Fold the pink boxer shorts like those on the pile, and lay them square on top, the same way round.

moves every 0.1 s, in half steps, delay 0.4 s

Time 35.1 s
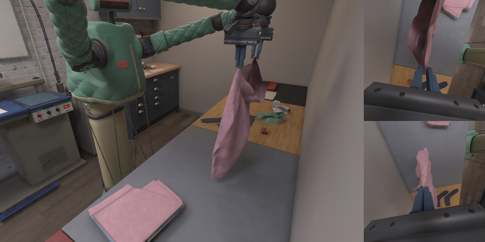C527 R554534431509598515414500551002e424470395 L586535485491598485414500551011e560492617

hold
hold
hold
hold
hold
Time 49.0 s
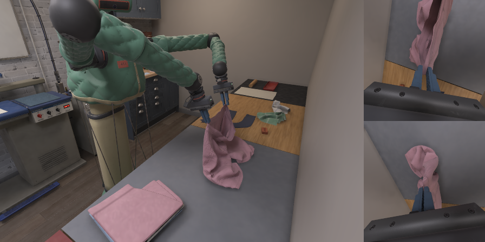C527 R532608462538593497420534549002e431494388 L566608519520593468419534548011e556525659

R461540521502500501500e515536502 L460540523
R459544524 L460542523
R460542523501498503500 L460542523502500501500
R461544521501500503500 L459542522502500504500
R461542521502500501500 L462542519
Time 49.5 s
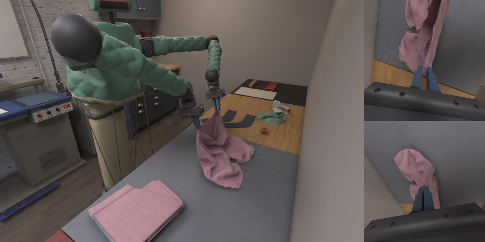C527 R522620468536593498419532549002e431506384 L555620525518593469418532548011e555529662

R460544520502500501500e513538501 L462544519e502522492
R461544518501500503500e513536501 L460544520502500501500
R461544521502500504500e514542504 L460542520
R460544523e512542503 L461544521502500504500
R460544523502500501500e499564495 L461542521
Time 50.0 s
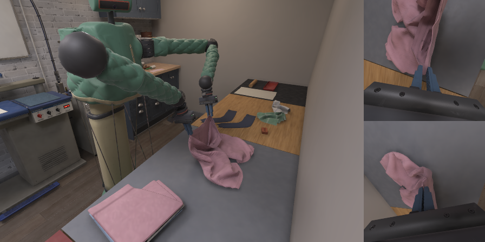C527 R512633474534594500418530549002e433516383 L545633531516594470418529548011e554536664

R461542521502500501500e487582490 L461540521501500503500
R461542518502500501500e489572495 L459542522
R460542520e500550500 L460542520502500501500
R460540523 L460540523
R459542524 L460540523
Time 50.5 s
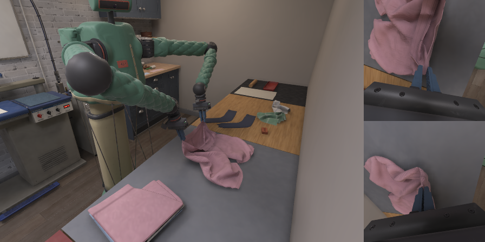C527 R502645480531595501417527550002e435528383 L535645537514595471417527549011e553542665

R458540523 L460540523
R459540522 L459540522
R459540522e494558506 L459538522
R461536521e480570502 L461534521
R464532518e480560502 L465532519
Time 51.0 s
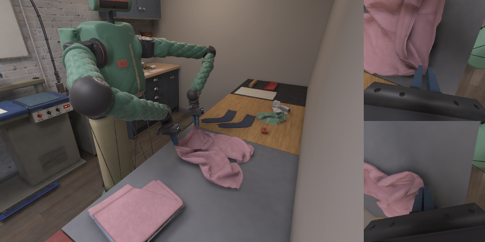C527 R491657486531595501417526550002e433544383 L525657543513595472417526549011e552550666

R471524513500500500500e492536505 L470524515
R480514509 L480514509
R490506505 L490506505
hold
hold
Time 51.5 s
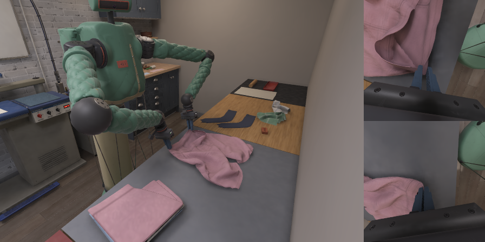C527 R481668492531595501417526550002e430561383 L515668548513595472417526549011e549558668

hold
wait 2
R498498499 L498498499
hold
L497498498
hold
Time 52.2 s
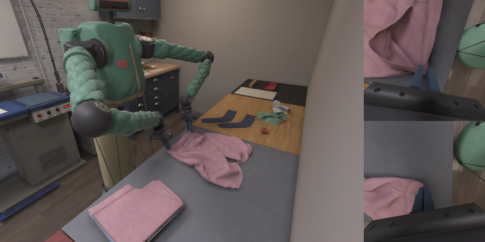C527 R480669493531595501417526550002e429564384 L514669549513595472417526549011e549560668

hold
R497500498500500500512
hold
R497498501
hold
R497496501
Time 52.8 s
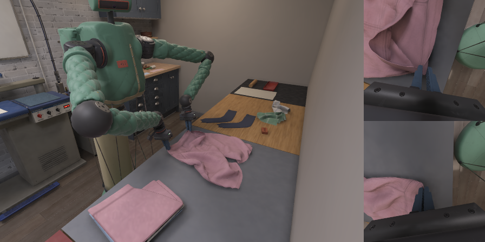C527 R480669493531595501417526550002e429564384 L514670549513595472417526549011e549560668

R494490499501498503500
R492480498500494507507
R492466498501486514500
R494456499499480518510
R498464499496474514500e535430505
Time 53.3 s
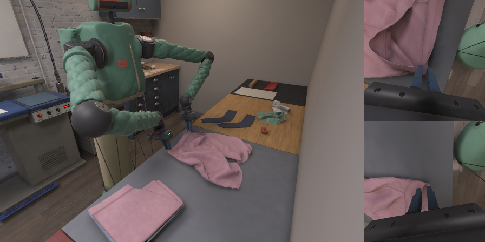C527 R480669493530595501417526549014e429564384 L514670549513595472417526549011e549560668

R501478498497468510503
R504486498495466509500e521468508
R505486499495466509503e511486505
R507488500496464507500e518480509
R510490499496464507503e532466517
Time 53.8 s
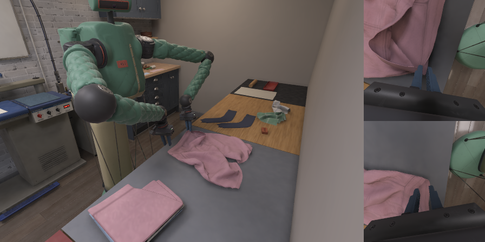C527 R479662493519598504408517536024e435551384 L514670549513595472417526549011e549560668

R514492499496466507500e537462520
R518494501496466507503e531478519
R518494501493466508500e531484519
R521494501493466508503e538474523
R522496502496468507500
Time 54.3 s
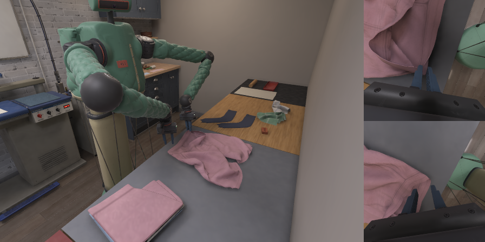C527 R482658492510599505400510499033e440543386 L514669549513595472417526549011e549560668

R521496504497470505500
R517496503497478505500
R511498502498486503500
R504498500
R498498499500498500500
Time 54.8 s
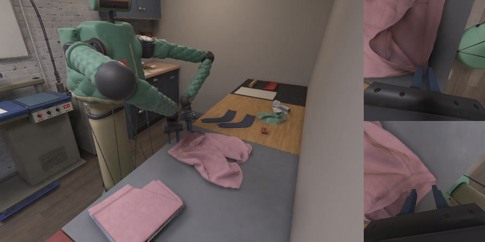C527 R489658493502600502405502468039e449536392 L514670549513595472417526549011e549560668

hold
hold
R503504499
R510514499498498499500
R516526496498496499500e504538505
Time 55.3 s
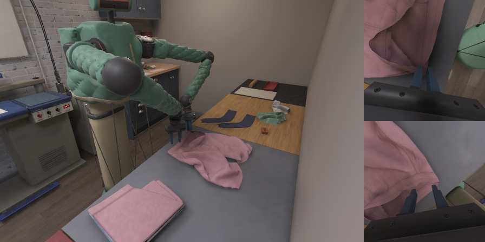C527 R491658493499600500409500459039e453533395 L514670549513595472417526549011e549560668

R519538495501494498500e492562498
R515544495501496498500e496556500
R510544495e503546507
R504534498e506532509
R500522500
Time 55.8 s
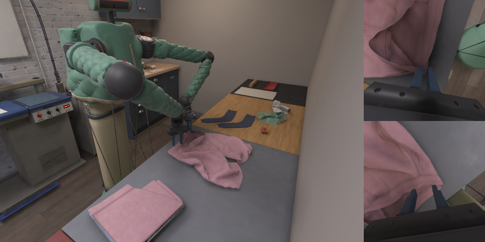C527 R494662493500600500410500457039e454537396 L514670549513595472417526549011e549560668

R499508502
hold
hold
hold
hold
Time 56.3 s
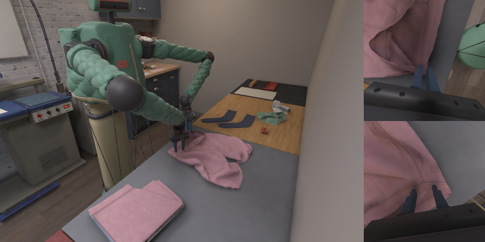C527 R497672492500600500410500456039e454547396 L514670549513595472417526549011e549560668

R498500499
R498502499500500500495
R497504501
hold
R496502500
R497502498500500500493
R498502499
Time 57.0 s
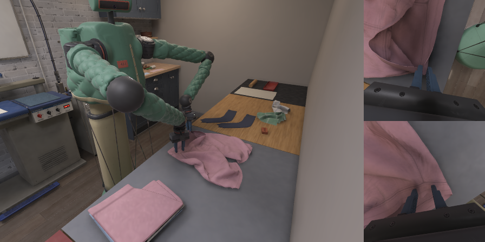C527 R497673492500600500410500456034e454548396 L514670549513595472417526549011e549560668

R497502501
R497502501
R497502501500500500495
hold
R497502498
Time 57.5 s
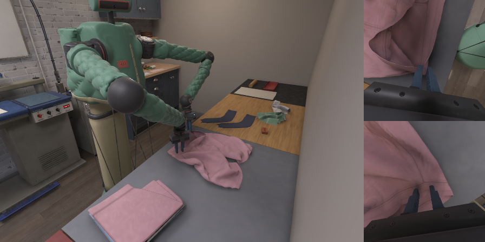C527 R497674492500600500410500456027e454548397 L514670549513595472417526549011e549560668

R497502498
R497502501500500500494
R497502501
hold
R498502499
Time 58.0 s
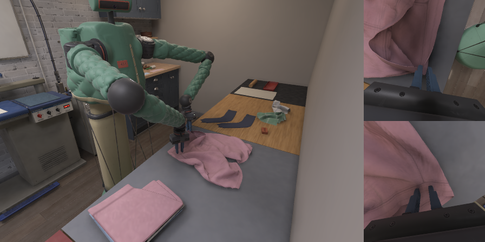C527 R497675492500600500410500456022e454549397 L514670549513595472417526549011e549560668

R498502499501500498494
hold
R496502500
hold
R496502500500500500496
hold
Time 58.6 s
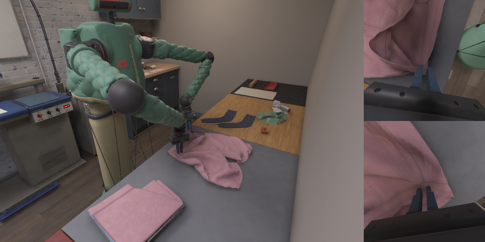C527 R497675492500600500410500456012e454550397 L514670549513595472417526549011e549560668

hold
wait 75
R498496499
R498494499
R496492500500500500539
R496492500
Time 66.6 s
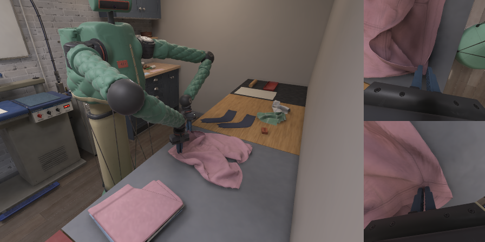C527 R497675492501600500410501456006e454550397 L514670549513595472417526549011e549560668

R497492501
hold
hold
hold
R497500498
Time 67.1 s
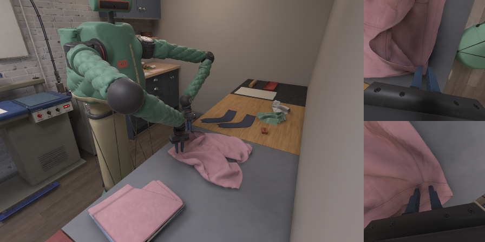C527 R497674492500600500410500456034e454549396 L514670549513595472417526549011e549560668

R497504498
R498506499
R498506499
R497508501
R496508500
R497496498
hold
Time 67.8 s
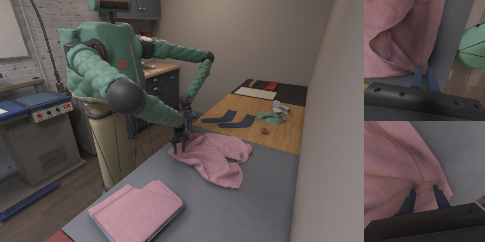C527 R497675492500600500410500456044e454550397 L514670549513595472417526549011e549560668

R497500501
hold
hold
hold
R497500501
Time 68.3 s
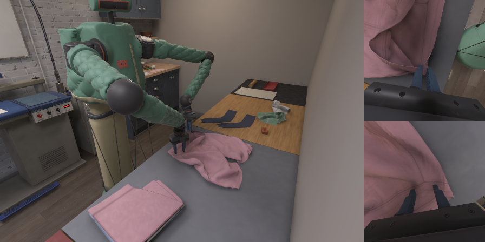C527 R497675492500600500410500456044e453550396 L514670549513595472417526549011e549560668

R497502501
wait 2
R498504499
hold
R497502501500500500490
R497502501500500500490
R498504499
R497504498
R497504498500500500494
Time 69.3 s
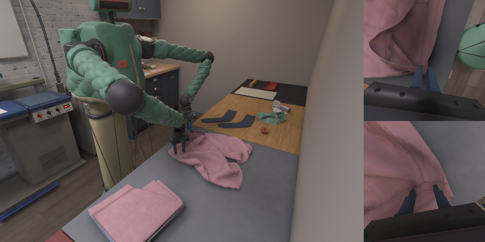C527 R497675492500600500410500456044e454550397 L514670549513595472417526549011e549560668

hold
R496502500
hold
R498504499498500499490
R498504499500500500490
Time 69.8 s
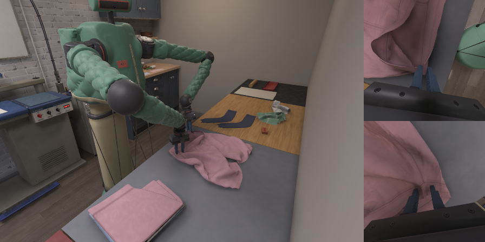C527 R497675492500600500410500456029e454550397 L514670549513595472417526549011e549560668

R496504500
hold
R496502500500500500493
hold
R496504500
hold
R497504498500500500493
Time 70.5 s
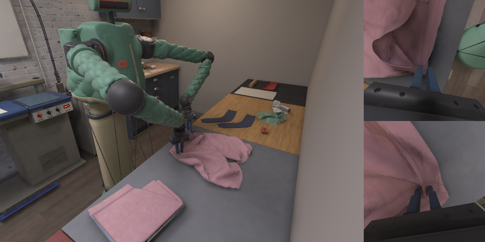C527 R497675492500600500410500456020e454550397 L514670549513595472417526549011e549560668

hold
hold
hold
hold
hold
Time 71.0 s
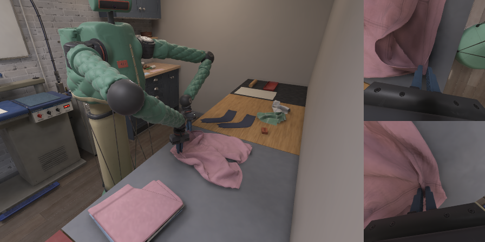C527 R497675492500600500410500456008e454550397 L514670549513595472417526549011e549560668

hold
R496502500
hold
R498504499
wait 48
L499496502
L500496504
L502498508
L501498510
L501498510
L501498510
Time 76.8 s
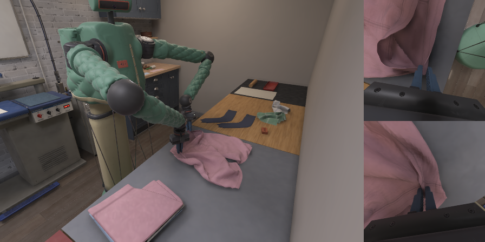C527 R497675492500600500410500456007e454550397 L514669549513595472417526549011e549560668

R497502498 L501498510
L501498510
L503498511
L503498511
L499498509
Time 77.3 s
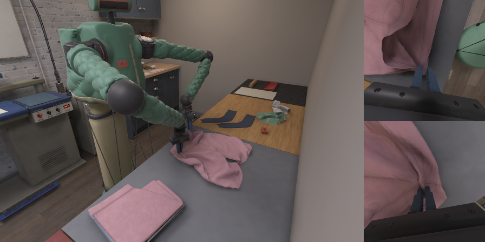C527 R497675492500600500410500456007e454550397 L515670552513595472417526549011e547559671

hold
hold
hold
hold
hold
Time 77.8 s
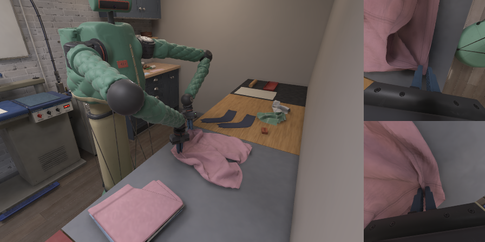C527 R497675492500600500410500456007e454550397 L516670554513595472417526549011e546558674

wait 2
R497498498
R495496497
R495494497 L497496501
R495492497
R494492494
R494492494
R494492491
R495492490
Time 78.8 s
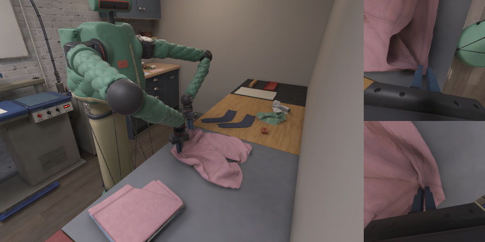C527 R497675492500600500410500456007e453550396 L516670555513595472417526549011e546558674

R493494489498500499500
R493496489
R492496490500500500497
R492496490
L498498499
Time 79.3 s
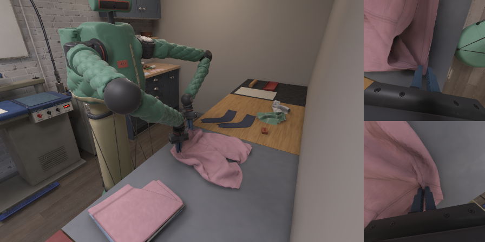C527 R496673491500600500410500456006e452549395 L516670555513595472417526549011e546558674

hold
hold
hold
R497498498500500500508
hold
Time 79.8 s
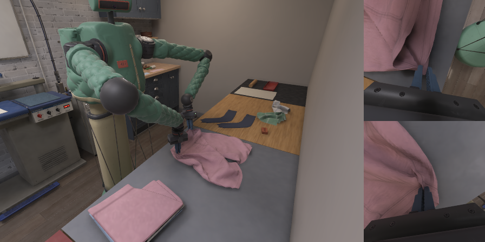C527 R494673488500600500410500456004e450548393 L516670555513595472417526549011e546558675

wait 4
R497498501500500500490
R496496500
R488494497502496497500 L497494498
R481490493505492496500 L497492498
R470482488509488494500e452508468 L499486495
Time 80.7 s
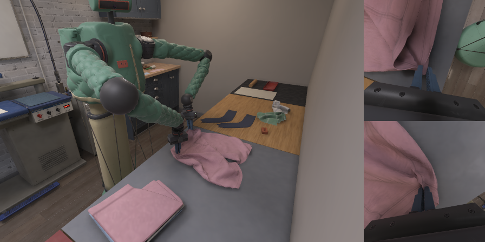C527 R494673488500600500410500456004e450548393 L516670555513595472417526549011e546558674

R462476482512484491500e420520451 L501480491
R461468476516480489500e412506449 L504472486
R466462475517478487500e424478456 L508466484
R479456473516478486500e430468462 L515460483
R492450471514480485500e418482462 L521456480
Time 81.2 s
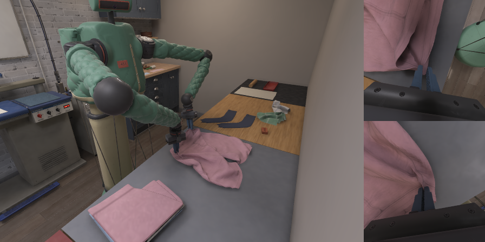C527 R491671487503600504413504451003e444548389 L516668554513595472417526549011e546557674

R501442468515480483500e406492462 L529448475e516464482
R508438463516480482500 L537438471
R515430460516480482500 L541430467
R520430463515480483500 L541430467
R526430469514482485500 L544428466
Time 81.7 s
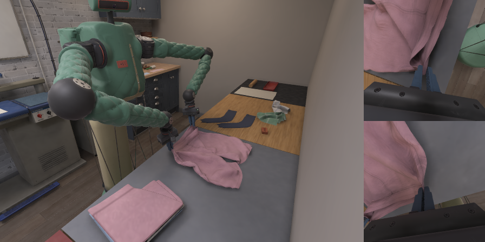C527 R484660480513597520426523437003e419544376 L520659550513595472417526549011e547553673

R530432474513484487500 L544432470e514460478
R532430478509490489500 L544432473
R532430478506496494500e493464500 L542432474
R533434476504496498500 L540434473
R538432476502496497500 L542432474
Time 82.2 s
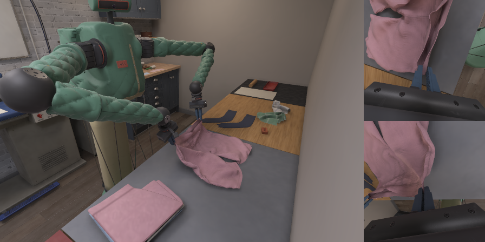C527 R489643470523590536443542429003e399535369 L531642541513595472417526549011e550543671

R539432475502498497500 L541432476e510464480
R543430472502498497500 L543430472
R545430471503498495500 L541430471
R544434470503498495500 L542432474
R547428470503498495500 L544430473e510470471
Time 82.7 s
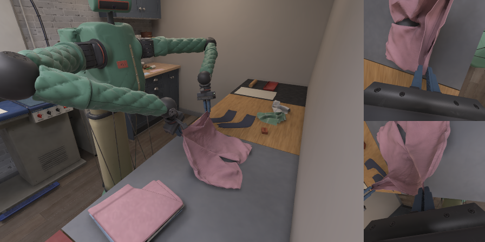C527 R499624463525587543450550429003e394526369 L544624533513595472417526549011e552533668

R548428471502498497500e517486506 L543430472e513468468
R548432471502498497500e522486506 L543432472e513472468
R548432471502496497500e523490505 L543432472
R548432471503496495500e525492506 L544432473
R548432471503498495500 L544432473
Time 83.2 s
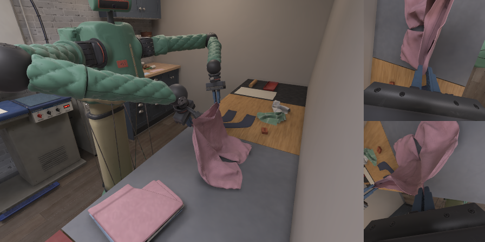C527 R512606455528585546454553429003e393521369 L556605526513595472417526549011e553524664

R548432471 L544434473
R545434471501500498500 L545434471
R545436471 L547436473
R547436473e542486512 L547436470e513476452
R547436473e546484514 L545436471e512474453
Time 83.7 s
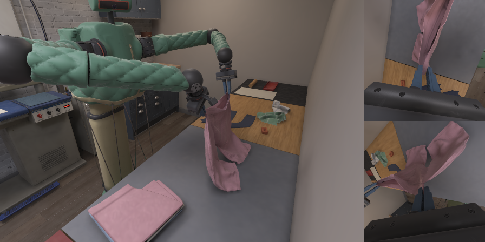C527 R526588447529583548457556429004e396516370 L569588518513595472417526549011e555516659

R548434471e549486516 L548434471
R548438471e551490517 L548436471
R548436471e554488519 L548436471
R548438471e551486520 L548438471
R549436469e553490521 L549436469
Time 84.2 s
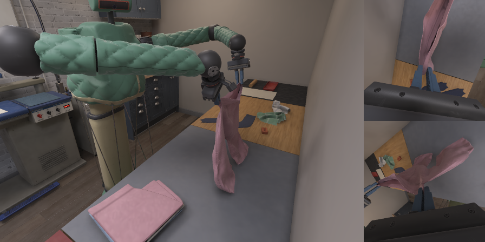C527 R540571439529582549458557430004e404512372 L582571510513595472417526549011e557509651

R549438469e558490524 L549438469
R548440471 L549438469
R545442471 L547442473
R542448474 L542450474
R530460481 L530460481
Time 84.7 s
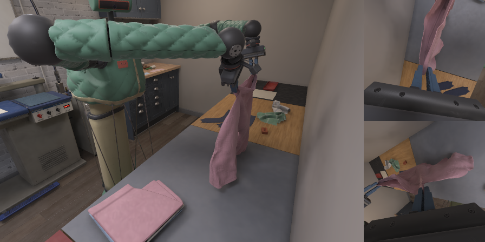C527 R554555430529582549458557430004e413506376 L597555501513595472417525549011e559503641

R519472488 L519470488
R508484495 L506484494
L498492499
hold
hold
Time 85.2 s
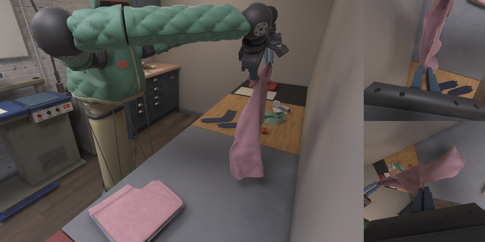C527 R567541423529582549458557430004e423502381 L609541494513595472417526549011e560499630

hold
hold
hold
hold
hold
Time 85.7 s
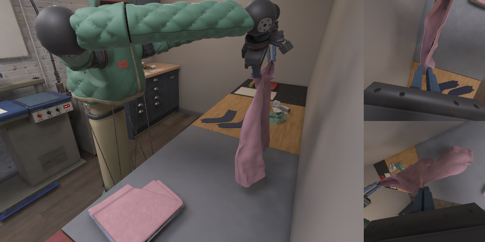C527 R568540422529582549458557430004e424502382 L611539493513595472417526549011e560498629

hold
hold
hold
hold
hold
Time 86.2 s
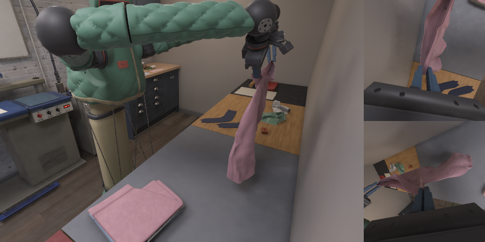C527 R568540422529582549458557430004e425502382 L611540493513595472417526549011e560498629

hold
hold
hold
hold
hold
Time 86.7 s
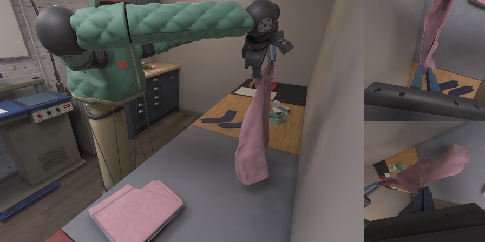C527 R568540422529582549458557430004e425502382 L611540493513595472417526549011e560498629

hold
hold
hold
hold
hold
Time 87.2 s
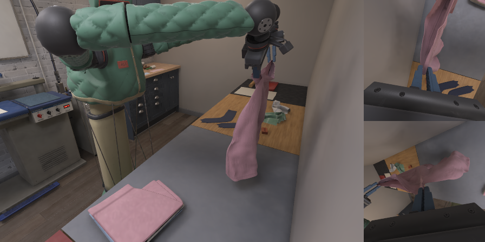C527 R568540422529582549458557430004e425502382 L611540493513595472417526549011e560498629

hold
hold
hold
hold
hold
